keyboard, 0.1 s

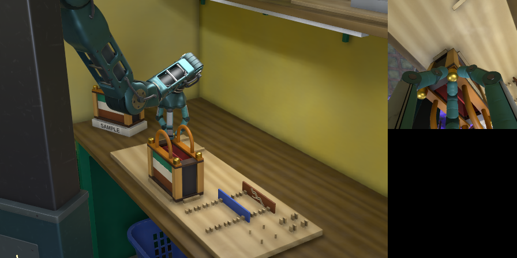R -74 650 1494, 0 100 0, 82 0 -58, 19, tips 0 -17 153, 16 9 153, -15 9 153. Base. Camera 813, 0 39 92, 100 1 0

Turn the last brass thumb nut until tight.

> x17 thumb 0 1 -3 index -3 -1 -4 middle 4 -3 -4
